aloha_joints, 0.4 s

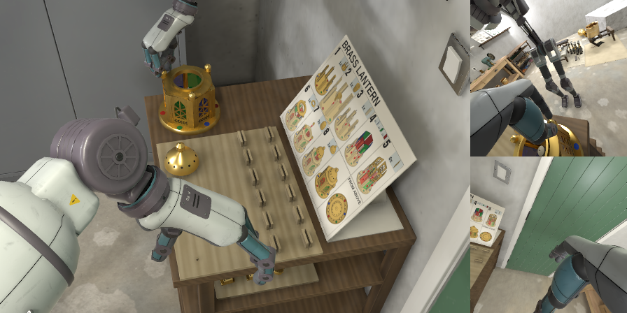R joints 79 97 -54 132 67 -81 64, 492 -488 429, 0 -1 -100, 90 -44 0, 119, tips 21 -14 152, 30 130 154, 6 130 155. L joints 97 50 -104 89 121 -85 -115, 588 265 143, 0 0 -100, 85 52 0, 5, tips 25 -40 153, 25 -74 155, 9 -56 79. Torso joints 543. Base. Camera 383 -878 1109, 22 62 -75, 95 -32 2
[1.685, 0.865, -1.820, 1.560, 2.113, -1.483, -2.013, 0.04, 0.025, -0.040, 0.153, 0.025, -0.074, 0.155, 0.009, -0.056, 0.079, 1.380, 1.688, -0.937, 2.309, 1.177, -1.414, 1.112, 1.00, 0.021, -0.014, 0.152, 0.030, 0.130, 0.154, 0.006, 0.130, 0.155, 0.543, 0.000, 0.000, 0.000]

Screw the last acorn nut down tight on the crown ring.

[1.673, 1.008, -1.814, 1.662, 2.165, -1.140, -1.567, 0.08, 0.025, -0.036, 0.153, 0.025, -0.078, 0.154, 0.009, -0.056, 0.079, 1.379, 1.688, -0.939, 2.309, 1.176, -1.413, 1.112, 1.00, 0.021, -0.014, 0.152, 0.030, 0.130, 0.154, 0.006, 0.130, 0.155, 0.543, 0.000, 0.000, 0.000]
